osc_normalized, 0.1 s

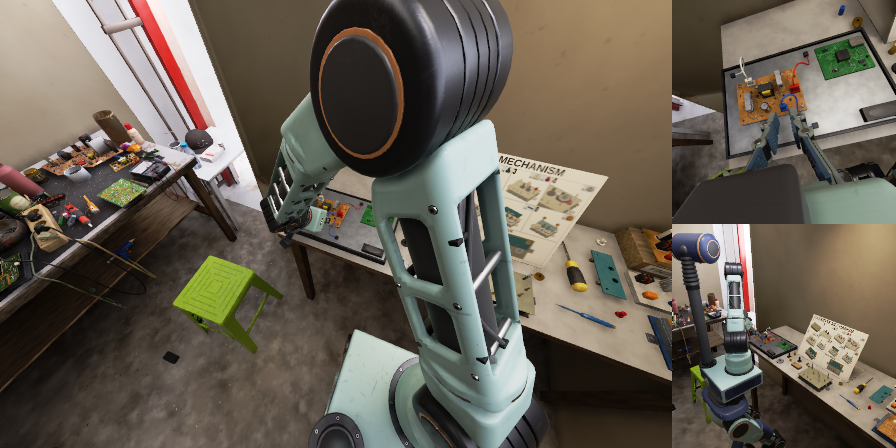R 387 368 894, 62 -1 -79, -2 -100 0, 21. Base. Camera -11 162 1462, 56 22 -80, 37 -93 0

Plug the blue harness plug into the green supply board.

[-0.039, -0.001, 0.096, 0.009, 0.001, 0.002, 0.22, 0.000, 0.000, 0.000]
